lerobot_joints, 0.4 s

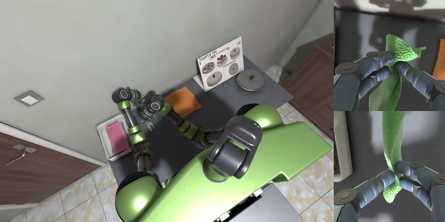R joints -27 20 108 35 -95 126, 529 80 987, 19 9 -98, 3 -100 -9, 1, tips 0 -1 143, 12 15 146, -12 18 145. L joints -7 35 83 41 -97 108, 693 72 988, 20 -5 -98, 3 -100 5, 1, tips 0 16 144, 12 -1 145, -12 -4 146. Torso joints 614. Base. Camera 25 100 1980, 44 -15 -89, -50 -86 -10
{"right_j1.pos": -27.3, "right_j2.pos": 20.2, "right_j3.pos": 108.3, "right_j4.pos": 35.0, "right_j5.pos": -95.0, "right_j6.pos": 125.9, "right_grip.pos": 0, "right_thumb_x.pos": 0.0, "right_thumb_y.pos": -1.1, "right_thumb_z.pos": 143.4, "right_index_x.pos": 11.5, "right_index_y.pos": 14.9, "right_index_z.pos": 146.0, "right_middle_x.pos": -11.5, "right_middle_y.pos": 18.2, "right_middle_z.pos": 145.3, "left_j1.pos": -6.9, "left_j2.pos": 35.4, "left_j3.pos": 83.5, "left_j4.pos": 40.9, "left_j5.pos": -96.8, "left_j6.pos": 107.9, "left_grip.pos": 1, "left_thumb_x.pos": 0.0, "left_thumb_y.pos": 15.6, "left_thumb_z.pos": 144.3, "left_index_x.pos": 11.5, "left_index_y.pos": -1.3, "left_index_z.pos": 145.4, "left_middle_x.pos": -11.5, "left_middle_y.pos": -3.5, "left_middle_z.pos": 145.7, "t1.pos": 614.2, "forward.pos": 0.0, "left.pos": 0.0, "turn_left.pos": 0.0}

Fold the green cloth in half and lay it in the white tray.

{"right_j1.pos": -27.3, "right_j2.pos": 20.1, "right_j3.pos": 108.4, "right_j4.pos": 35.1, "right_j5.pos": -95.0, "right_j6.pos": 125.9, "right_grip.pos": 0, "right_thumb_x.pos": 0.0, "right_thumb_y.pos": 13.2, "right_thumb_z.pos": 134.8, "right_index_x.pos": 11.5, "right_index_y.pos": 0.4, "right_index_z.pos": 140.2, "right_middle_x.pos": -11.5, "right_middle_y.pos": 7.7, "right_middle_z.pos": 141.8, "left_j1.pos": -6.9, "left_j2.pos": 35.4, "left_j3.pos": 83.5, "left_j4.pos": 40.9, "left_j5.pos": -96.7, "left_j6.pos": 107.9, "left_grip.pos": 0, "left_thumb_x.pos": 0.0, "left_thumb_y.pos": -1.2, "left_thumb_z.pos": 137.3, "left_index_x.pos": 11.5, "left_index_y.pos": 10.0, "left_index_z.pos": 139.4, "left_middle_x.pos": -11.5, "left_middle_y.pos": 9.4, "left_middle_z.pos": 139.2, "t1.pos": 614.2, "forward.pos": 0.0, "left.pos": 0.0, "turn_left.pos": 0.0}
